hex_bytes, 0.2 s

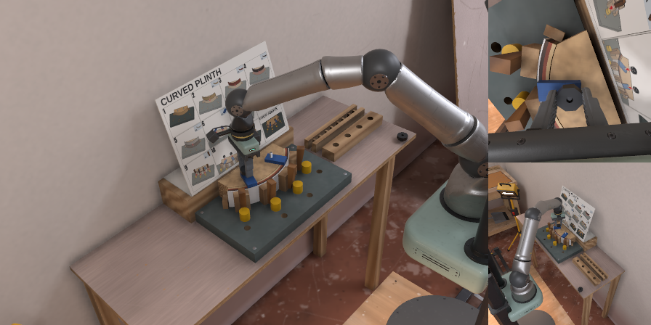R -67 979 1190, 0 100 0, -44 0 90, 32. Base. Camera 1958, -5 63 78, 100 7 0

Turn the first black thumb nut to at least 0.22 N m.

80680280080080180991E800800800
